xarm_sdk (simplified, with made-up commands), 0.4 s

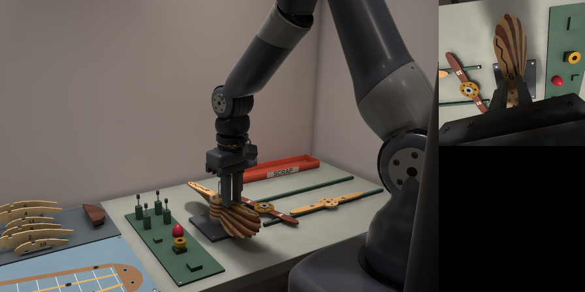R 446 95 82, 0 0 -100, -19 98 0, 19. Base. Camera -277 539 476, 83 -47 -30, -50 -87 0
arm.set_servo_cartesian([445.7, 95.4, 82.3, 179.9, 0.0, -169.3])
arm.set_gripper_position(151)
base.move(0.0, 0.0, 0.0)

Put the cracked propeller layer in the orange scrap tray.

arm.set_servo_cartesian([445.3, 95.1, 106.9, 179.9, 0.0, -169.4])
arm.set_gripper_position(105)
base.move(0.1, -0.2, 0.0)
